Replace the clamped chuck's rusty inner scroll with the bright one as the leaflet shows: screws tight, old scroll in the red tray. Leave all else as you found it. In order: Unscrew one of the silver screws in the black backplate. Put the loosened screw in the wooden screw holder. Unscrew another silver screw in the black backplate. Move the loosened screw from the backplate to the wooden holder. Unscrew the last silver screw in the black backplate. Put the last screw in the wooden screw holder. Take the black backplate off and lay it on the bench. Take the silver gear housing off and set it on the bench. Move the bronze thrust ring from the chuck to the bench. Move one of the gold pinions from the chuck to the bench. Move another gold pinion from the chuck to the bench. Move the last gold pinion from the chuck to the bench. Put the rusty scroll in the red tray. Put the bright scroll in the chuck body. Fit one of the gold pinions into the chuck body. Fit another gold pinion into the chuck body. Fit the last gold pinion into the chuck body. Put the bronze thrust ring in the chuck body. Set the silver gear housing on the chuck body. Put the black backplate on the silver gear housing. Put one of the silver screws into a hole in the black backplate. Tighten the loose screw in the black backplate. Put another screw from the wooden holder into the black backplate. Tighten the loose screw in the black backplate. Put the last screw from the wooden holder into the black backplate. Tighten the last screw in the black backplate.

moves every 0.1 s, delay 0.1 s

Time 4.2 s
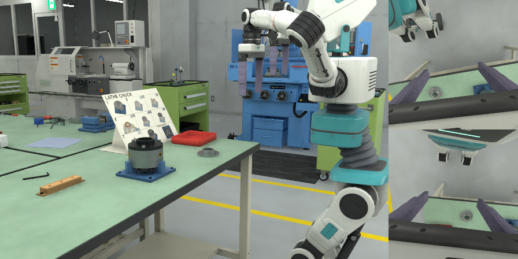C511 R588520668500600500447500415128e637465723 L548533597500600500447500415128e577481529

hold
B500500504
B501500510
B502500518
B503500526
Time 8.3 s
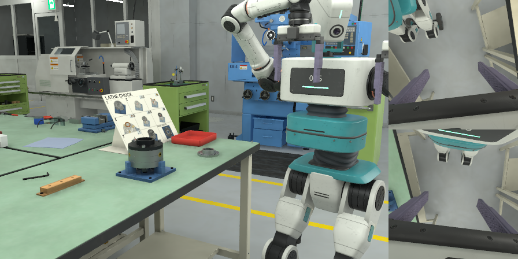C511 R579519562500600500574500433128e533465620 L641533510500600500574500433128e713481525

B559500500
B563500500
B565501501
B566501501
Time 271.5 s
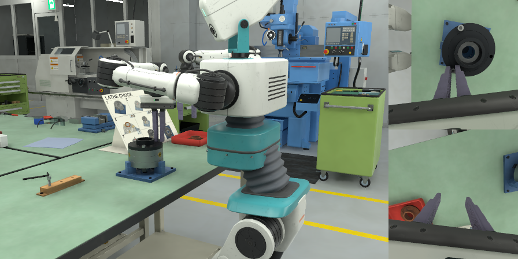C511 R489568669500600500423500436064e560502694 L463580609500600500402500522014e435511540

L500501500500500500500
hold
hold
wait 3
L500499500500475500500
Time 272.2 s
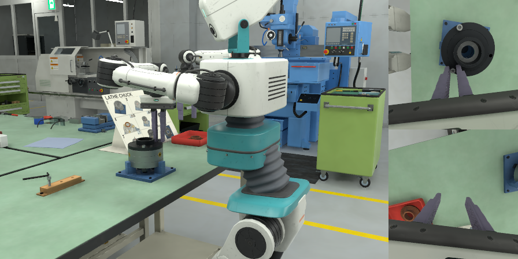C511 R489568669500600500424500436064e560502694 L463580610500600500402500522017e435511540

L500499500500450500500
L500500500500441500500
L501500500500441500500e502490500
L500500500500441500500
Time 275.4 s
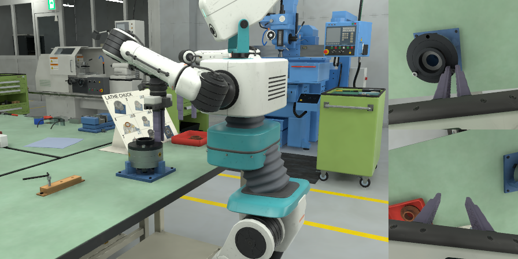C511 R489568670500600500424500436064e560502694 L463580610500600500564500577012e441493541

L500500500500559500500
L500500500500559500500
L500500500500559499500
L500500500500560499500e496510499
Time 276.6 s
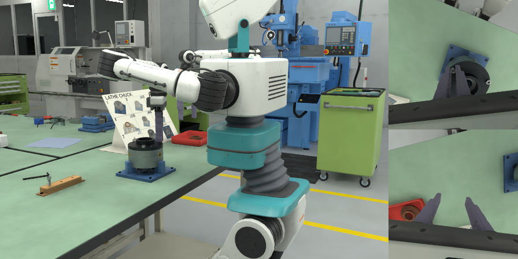C511 R489568669500600500423500436064e560502694 L463580609500600500476500403012e436506539

L499500501500559500500
L499500501500560500500e500503501
L499500501500560500500
L499500501500559500500
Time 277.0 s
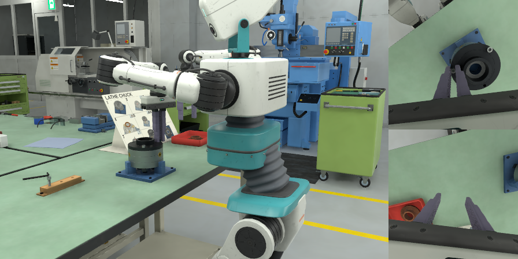C511 R489568669500600500424500436064e560502694 L463580609500600500414500449012e436509540

L500500501501555500510
L500500501501534500505
L500501501500512500500
hold
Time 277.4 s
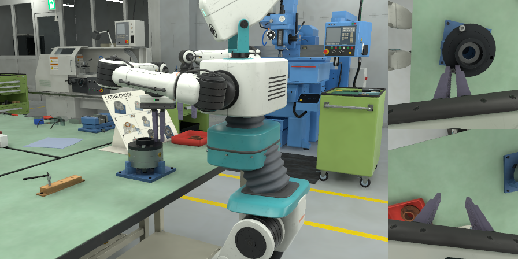C511 R489568669500600500424500436064e560502694 L463580609500600500402500520012e435511539

hold
L500500500
hold
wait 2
L500500500500475500500
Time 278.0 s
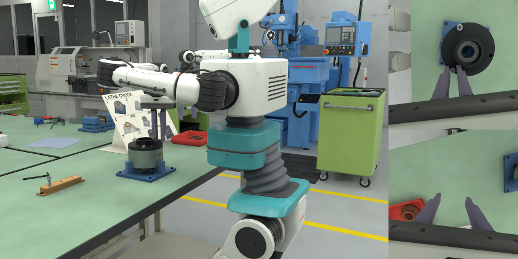C511 R489568669500600500424500436064e560502694 L463580610500600500402500521017e435511540

L500500500500450501500
L500500500500442501500e501491499
L501500500500441500500
L500500500500441500500
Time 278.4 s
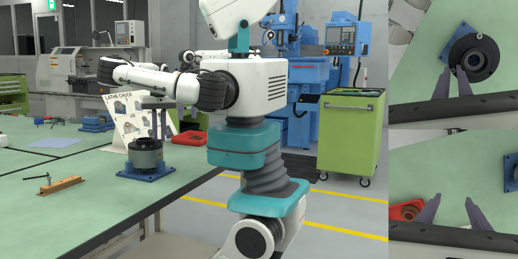C511 R489568669500600500424500436064e560502694 L463580610499600500407499464017e436509540

L500500500500441500500
L500500500501440500500e502491499
L500500500501440500500
L500499500500441500500
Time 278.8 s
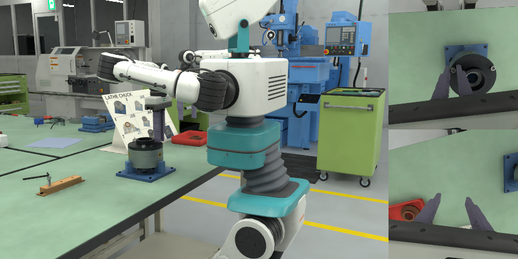C511 R489568669500600500423500436064e560502694 L463580610500600500470500404017e436506540

L500499500500441500500
L500500500500441500500e503489500
L500500499500441500500
L500500500501441500500
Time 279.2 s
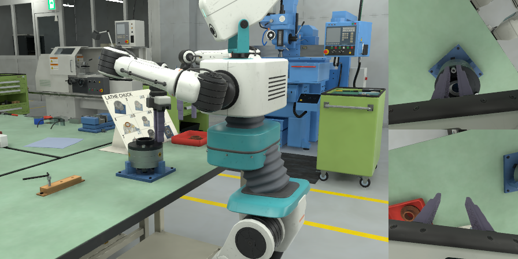C511 R489568670500600500423500436064e560502693 L463580610500600499556500417017e438502540

L500500500500441500500
L500499500500440500500
L500500500500440500500e505487501
L501500500500441500500
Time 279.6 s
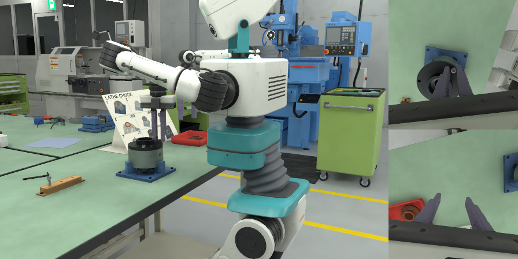C511 R489568669500600500423500436064e560502694 L463580609500600499600500492017e439498540

L500500500500441500500
L500500500500441500500
L500500500500441501500
L500500500500441501500e509484502
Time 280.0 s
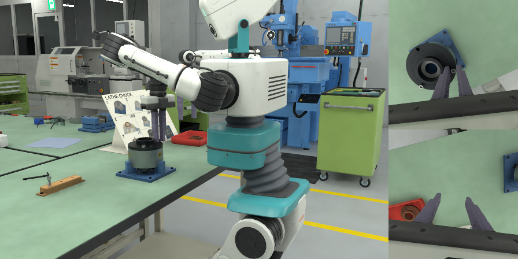C511 R489568669500600500424500436064e560502694 L463580610501600500568500573017e441493540

L500499500500445500483
L500499500500465500500
hold
hold
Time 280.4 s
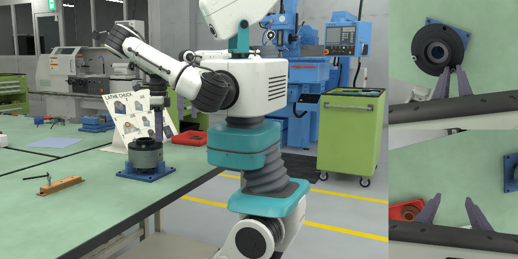C511 R489568669500600500423500436064e560502694 L463579610500600500501500600017e444487541

L500500500500500500500
hold
L500500500500504500500
L500500500500525500500
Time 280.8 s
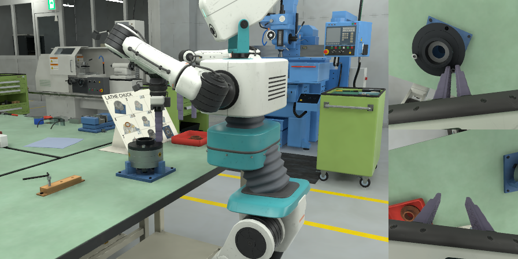C511 R489568669500600500424500436064e560502694 L463579609500600500500500600012e444487541

L500500500500547500500
L500501500500557500500
L500501500500559499500
L500501500500560499500e494512499
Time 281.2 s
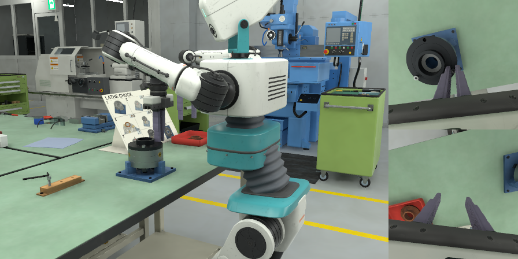C511 R489568669500600500424500436064e560502693 L463579610500600500572500569012e441493540

L500501500500559500500
L500501500500559500500
L500501500500559500500
L500501500500559500500
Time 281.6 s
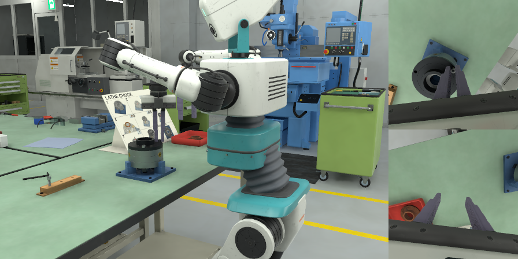C511 R489568669500600500423500436064e560502694 L463580610500600500600500498012e439497540

L500501500500560500500
L499501500500560500500e498508501
L499501500499559500500
L499501500499559500500
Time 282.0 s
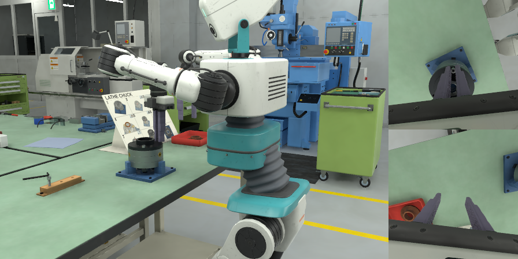C511 R489568669500600500424500436064e560502694 L463580610500600500560500420012e438502540

L499501500500559500500
L499501500500559500500
L499501500500559500500e499506501
L499501500500559500500
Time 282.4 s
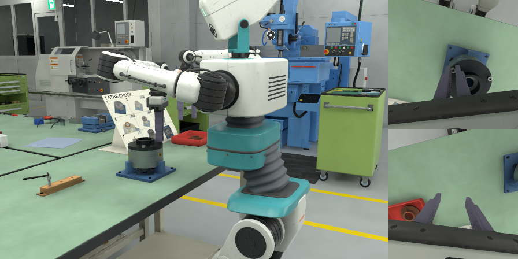C511 R489568669500600500423500436064e560502694 L463580609500600500465500406012e436506540

L499501501500559500500
L499501501500560500500
L499501501500560500500
L499501501500559500500e499505500
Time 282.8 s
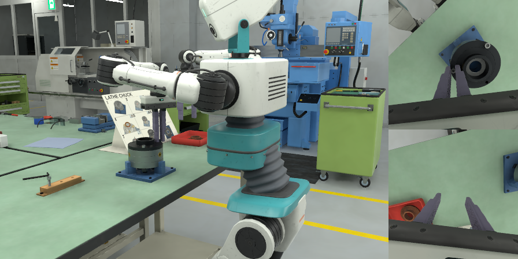C511 R489568669500600500424500436064e560502694 L463580609500600500409500459012e436509539

L499501501500555500510
L500501501500534500505
L500501501500512500500
hold
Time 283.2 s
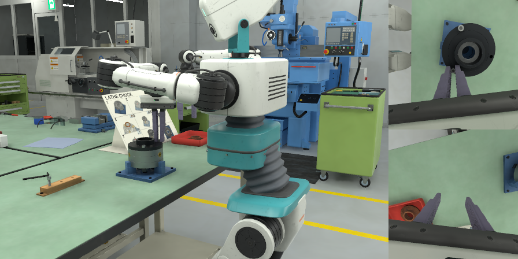C511 R489568669500600500424500436064e560502694 L463580609500600500402500522022e435511540

hold
hold
hold
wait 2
L500500500500475500500
